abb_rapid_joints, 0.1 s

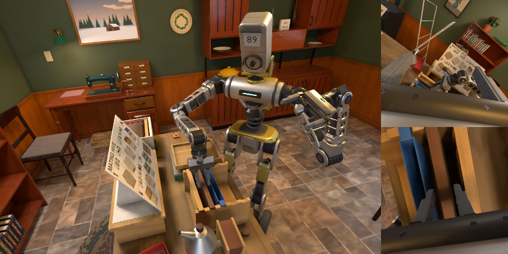R joints 71 21 -75 80 -112 72 9, 554 -28 148, 26 28 -92, 73 -68 0, 34. L joints 31 36 30 138 -102 85 28, 395 254 488, 83 -56 -7, -49 -78 39, 110. Torso joints 466. Base. Camera 1110 312 826, -70 -49 -51, -55 83 -5
T_ROB_R: MoveAbsJ [71.0,21.4,-74.8,80.0,-112.3,72.0,8.8], vmax, fine, tool0;
T_ROB_R: g_MoveTo 34.0;
T_ROB_L: MoveAbsJ [31.1,35.7,30.2,138.4,-101.7,85.0,28.5], vmax, fine, tool0;
T_ROB_L: g_MoveTo 110.0;
Set_torso [466.4];
Set_base [0.0,0.0,0.0];

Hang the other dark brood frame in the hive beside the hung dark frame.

T_ROB_R: MoveAbsJ [70.8,21.4,-74.9,79.9,-112.4,71.7,8.8], vmax, fine, tool0;
